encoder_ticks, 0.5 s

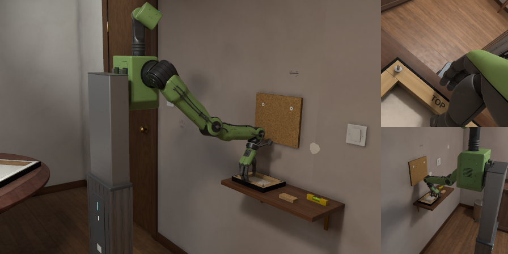R joints 39 10 45 -109 164, 518 -296 931, 19 1 -98, -97 -14 -19, 52, tips 15 14 124, 24 80 125, 6 80 125, -10 40 66. Torso joints 898. Base. Camera -789 -1494 1517, 60 78 -19, 79 -61 2
2491,2163,2557,807,3912,52,15,14,124,24,80,125,6,80,125,-10,40,66,898,0,0,2048

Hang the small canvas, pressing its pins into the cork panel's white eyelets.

2503,2164,2531,808,3907,52,15,14,124,24,80,125,6,80,125,-10,40,66,898,0,0,2048
